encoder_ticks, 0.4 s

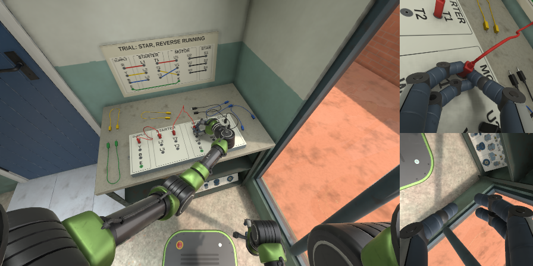R joints -2 -48 129 4 -96 11, 193 -222 695, 43 -6 -90, 89 -16 43, 24, tips 0 -21 145, 12 20 147, -12 20 146. L joints -38 32 55 -78 -63 -141, 682 19 840, 39 72 -58, 91 -20 36, 0, tips 0 9 144, 12 -11 145, -12 6 140. Torso joints 553. Base. Head 0 53. Camera 102 -2 1551, 61 0 -80, 0 -100 0
2031,1506,3518,2089,961,2178,24,0,-21,145,12,20,147,-12,20,146,1621,2413,2673,1161,1328,443,0,0,9,144,12,-11,145,-12,6,140,553,0,0,2048,2048,2648

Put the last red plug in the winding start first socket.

2030,1507,3519,2089,957,2179,24,0,-21,145,12,20,147,-12,20,147,1621,2411,2674,1168,1328,440,0,0,2,140,12,-5,143,-12,9,139,552,0,0,2048,2048,2648
